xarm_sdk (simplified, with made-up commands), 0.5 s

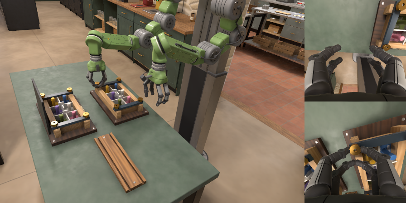R 571 -163 87, 0 0 -100, -97 23 0, 19, tips 18 -17 146, 18 18 146, -18 6 142, -18 -6 143. L 440 199 167, 0 0 -100, 3 -100 0, 69, tips 18 43 147, 18 -43 146, -18 -42 146, -18 42 147. Base. Camera 964 850 697, -51 -66 -55, -82 57 9
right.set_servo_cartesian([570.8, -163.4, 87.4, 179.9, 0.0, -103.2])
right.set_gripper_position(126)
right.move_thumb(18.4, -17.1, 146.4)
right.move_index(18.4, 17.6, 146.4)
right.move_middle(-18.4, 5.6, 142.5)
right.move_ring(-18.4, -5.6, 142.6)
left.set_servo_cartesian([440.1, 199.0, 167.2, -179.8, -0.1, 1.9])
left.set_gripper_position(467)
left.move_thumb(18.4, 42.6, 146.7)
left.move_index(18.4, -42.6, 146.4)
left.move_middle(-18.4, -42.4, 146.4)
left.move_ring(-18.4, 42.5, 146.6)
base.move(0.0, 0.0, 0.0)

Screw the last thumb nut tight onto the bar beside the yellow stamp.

right.set_servo_cartesian([583.8, -177.7, 87.7, 180.1, 0.3, -171.3])
right.set_gripper_position(26)
right.move_thumb(18.4, -2.1, 140.4)
right.move_index(18.4, -2.5, 138.5)
right.move_middle(-18.4, -1.2, 138.6)
right.move_ring(-18.4, 1.3, 138.8)
left.set_servo_cartesian([439.9, 199.1, 167.2, -179.9, -0.1, 1.9])
left.set_gripper_position(470)
left.move_thumb(18.4, 42.7, 146.7)
left.move_index(18.4, -43.0, 146.5)
left.move_middle(-18.4, -42.7, 146.4)
left.move_ring(-18.4, 42.8, 146.6)
base.move(-0.1, 0.0, 0.0)
